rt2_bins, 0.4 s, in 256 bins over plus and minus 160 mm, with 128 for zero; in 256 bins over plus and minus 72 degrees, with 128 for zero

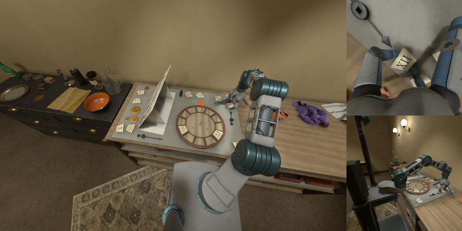R 678 -180 850, 0 0 -100, 99 11 0, 47, tips 0 -32 157, 123 0 139, 0 33 157, -123 0 139. Base. Head 10 55. Camera 11 175 1557, 57 10 -82, 17 -99 0

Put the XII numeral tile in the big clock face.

0 125 136 144 128 128 139 206 128 131 127 121 128 133 128 125 128 135 128 134 128 128 128 128 128
